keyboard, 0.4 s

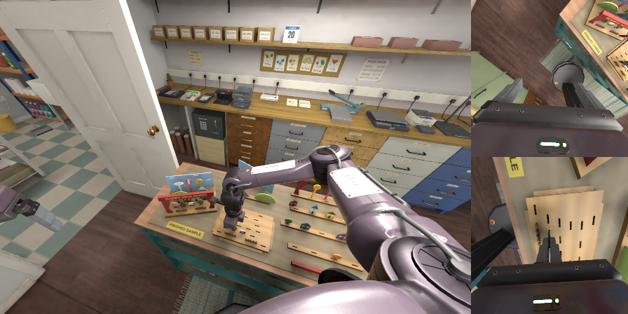R -5 697 327, 0 100 -1, 30 0 95, 3. L -448 345 138, 0 100 0, 93 0 37, 110. Base. Head -22 42. Camera 776, 0 67 75, 100 -1 0

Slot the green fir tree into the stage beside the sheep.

R> d1 f12 x2 L> s1
